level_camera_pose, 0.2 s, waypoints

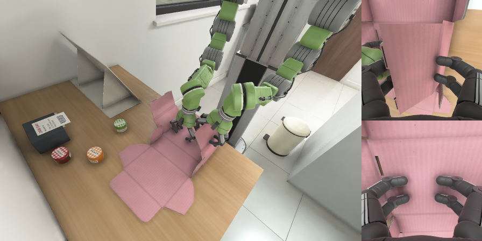R 86 618 507, 0 100 -1, 77 -1 -64, 46, tips 19 -30 131, 18 32 130, -18 31 130, -18 -31 130. L 171 532 441, -20 97 16, 74 26 -62, 45, tips 19 30 131, 18 -31 131, -18 -31 131, -18 31 131. Base. Camera 619, 8 72 69, 99 -11 0
R521654377500600499577499436046t500500500i500500500m500500500r500500500 L543633360480597516574526438045t500500500i500500500m500500500r500500500 B500500500

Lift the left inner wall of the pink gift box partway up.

R522659378500600500577500436056t500499502i500507506r500500502 L544632359480597516575525438046r500500499
